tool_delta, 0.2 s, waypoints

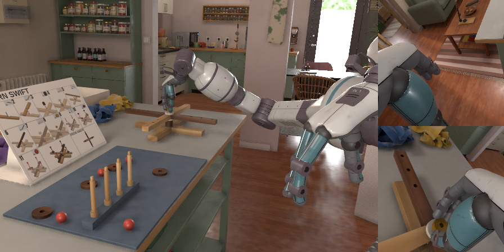R -82 366 1535, -2 100 0, -37 -1 93, 21, tips 22 38 152, 34 78 154, 9 80 154. L 234 242 514, 0 100 0, 90 0 44, 119, tips 21 14 152, 30 -130 154, 6 -130 154. Base. Camera 1331, 1 28 96, 100 -3 0

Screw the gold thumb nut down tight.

R499500500501499464501t500500499i500500499m500500500 L500501499500500500500 B500500500
